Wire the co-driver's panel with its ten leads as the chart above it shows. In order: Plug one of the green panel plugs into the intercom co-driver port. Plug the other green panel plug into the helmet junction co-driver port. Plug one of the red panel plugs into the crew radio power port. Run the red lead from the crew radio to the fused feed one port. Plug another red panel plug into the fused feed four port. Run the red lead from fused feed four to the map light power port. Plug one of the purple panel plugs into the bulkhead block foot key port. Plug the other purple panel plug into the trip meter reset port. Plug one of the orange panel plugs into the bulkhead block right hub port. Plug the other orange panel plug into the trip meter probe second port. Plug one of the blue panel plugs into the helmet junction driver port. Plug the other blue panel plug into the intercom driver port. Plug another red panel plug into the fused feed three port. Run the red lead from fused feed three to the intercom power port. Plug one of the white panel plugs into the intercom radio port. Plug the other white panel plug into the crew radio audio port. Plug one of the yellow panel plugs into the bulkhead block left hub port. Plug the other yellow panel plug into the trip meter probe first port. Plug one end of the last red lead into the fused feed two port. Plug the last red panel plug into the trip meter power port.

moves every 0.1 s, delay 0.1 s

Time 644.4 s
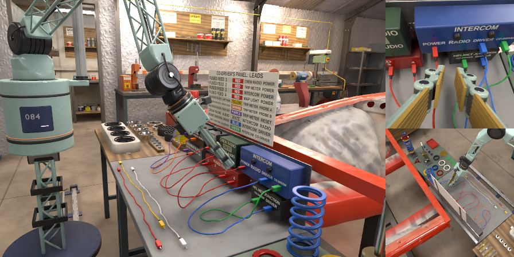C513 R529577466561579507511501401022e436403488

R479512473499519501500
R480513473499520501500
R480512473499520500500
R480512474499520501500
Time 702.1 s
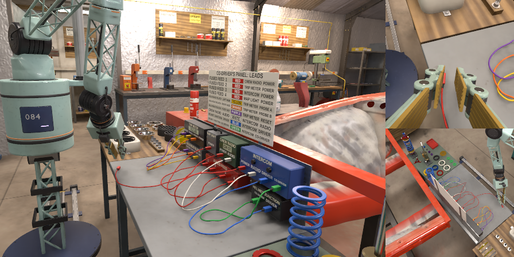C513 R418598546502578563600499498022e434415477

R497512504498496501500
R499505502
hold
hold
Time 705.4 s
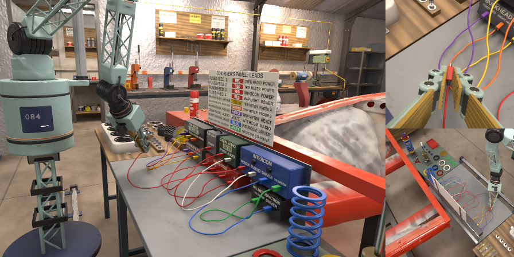C513 R450589550526580555590502456011e441406494

R546478503500520498500
R546479503500520498500
R546480502500519498500
R544484503500519498500
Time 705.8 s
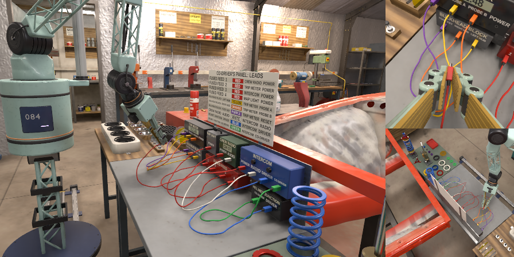C513 R469580551540580545574502432011e443396507

R543491505500518498500
R540500507499517498500
R538508509499516498500
R534512511499514499500
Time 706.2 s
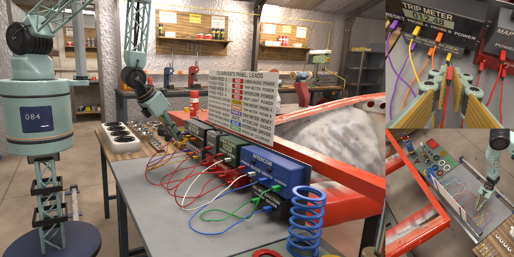C513 R489578554551579533553502415011e450393525

R530514512499511499500
R524510511499507499500
R519505509499504499500
R513502505499502499500
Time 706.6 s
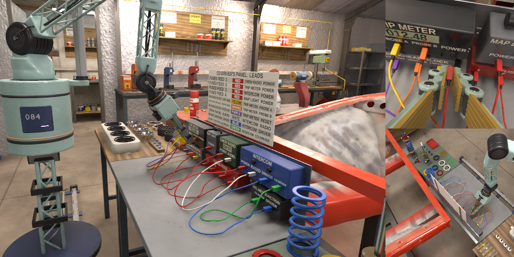C513 R499582558555579527543501410011e455397534

R507501503
hold
hold
hold
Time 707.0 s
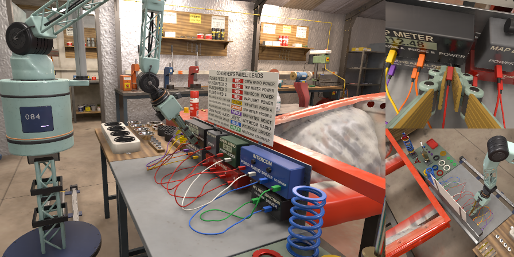C513 R502582560556579526542500409011e456397537

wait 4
R501500501
R503501502
R506501503
R508500504
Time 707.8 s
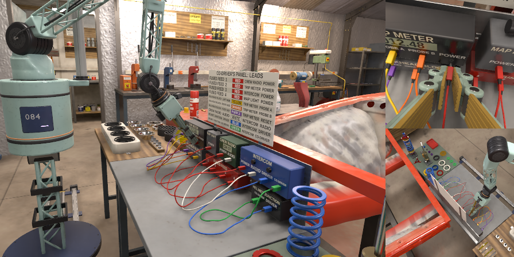C513 R503582560556579526542500409011e456397538

R509499504
R509500504
R509500504
R509500504
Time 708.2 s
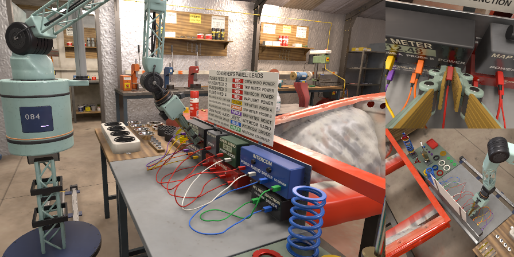C513 R505582561555580526542500409011e457397540

R508501504
hold
hold
R503500501501500498510
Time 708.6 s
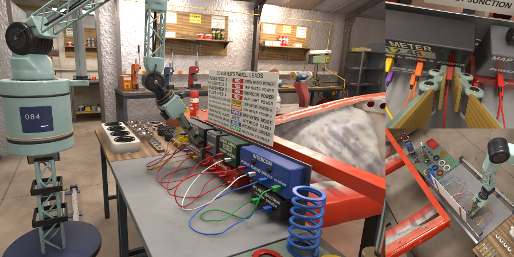C513 R506582562555580525542500409011e457397541

R501500501501500499511
R501500501
hold
hold
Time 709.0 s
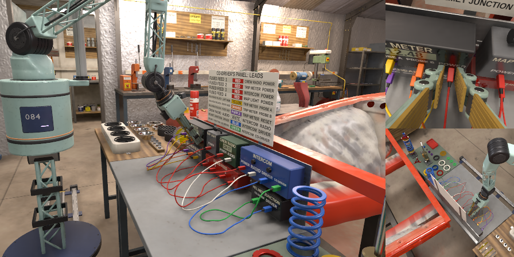C513 R506582562555579526542500409022e457397542

R499500499
R497497498
R495493497
R491487495
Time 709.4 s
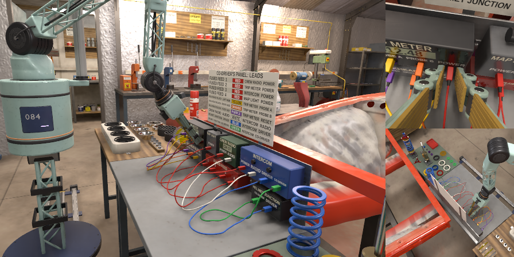C513 R506581562556579526542500409022e457397541

R486482491501500499540
R482477482502500498540
R480477474503500498540
R481477467504500498540
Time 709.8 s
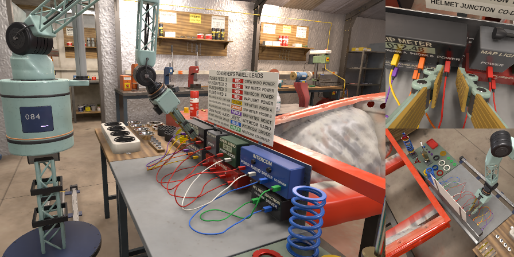C513 R498571554558577527541501409041e449388532

R480479461504500497540
R480481456505500496540
R480482454505501496540
R481483454505501497540
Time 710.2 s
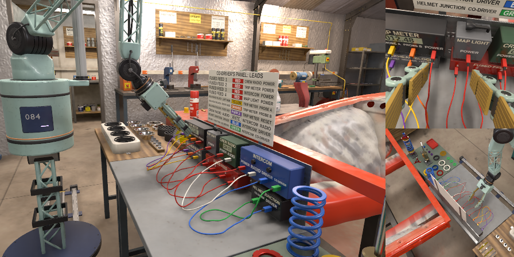C513 R489563536562573530540504408097e437383511

R481483454505500497540
R481483453505500496540
R481482453505501496540
R482482455505501496537
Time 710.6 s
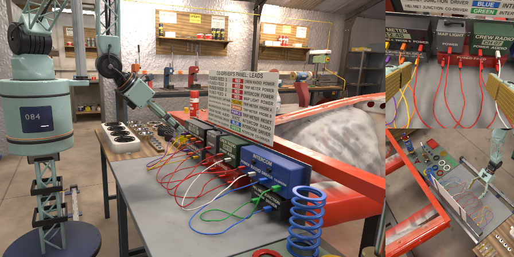C513 R481555516566567534539508408154e422380491

R482484457505501496500
R484486461504501496500
R487488468503501497500
R491492478503501498500
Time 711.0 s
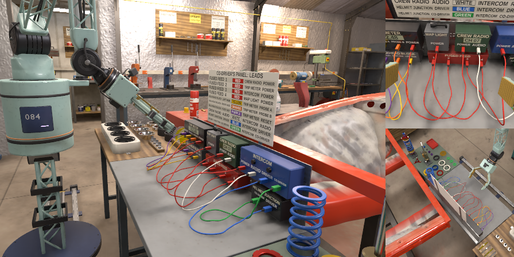C513 R474548500570562537539511408176e407379477

R495495486
R498498493501500499500
hold
hold
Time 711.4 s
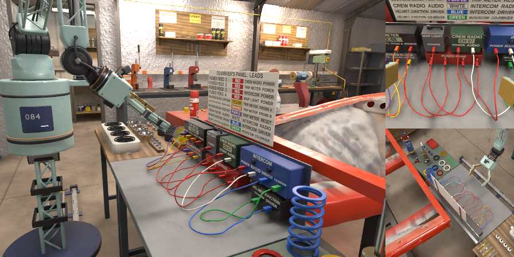C513 R473547496571560538539513409176e404379473

hold
hold
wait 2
R501500500
hold
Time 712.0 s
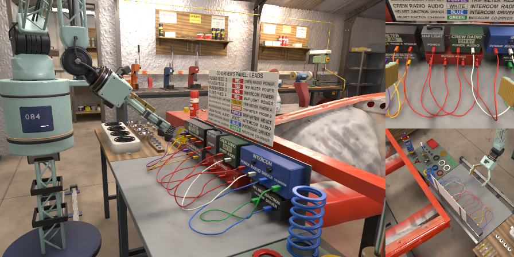C513 R473547496571560538539513409176e404379474

hold
hold
hold
hold
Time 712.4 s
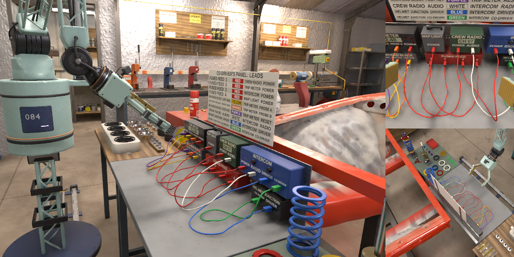C513 R473547496571560538539513409176e404379474

hold
hold
hold
hold
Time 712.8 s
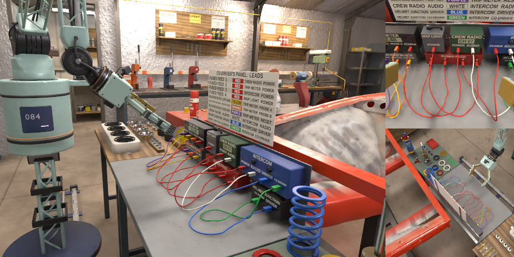C513 R473547496571560538539513409176e404379474

done
